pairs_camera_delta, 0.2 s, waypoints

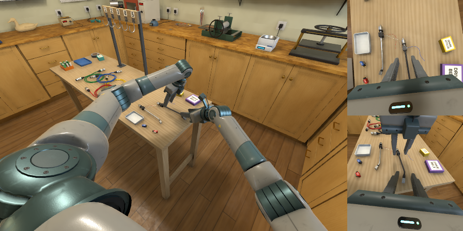R 71 -16 850, -44 -4 89, 84 -36 40, 42. L -33 -80 922, -31 53 79, 61 -53 59, 44. Camera 1422, 0 -74 -67

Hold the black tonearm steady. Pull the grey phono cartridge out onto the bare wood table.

R: position x=-4 y=-1 z=+4 rotation rx=+0.1 ry=+0.4 rz=+0.2 | L: position x=+1 y=+1 z=+5 rotation rx=+0.3 ry=-0.6 rz=-1.1 grip=-3
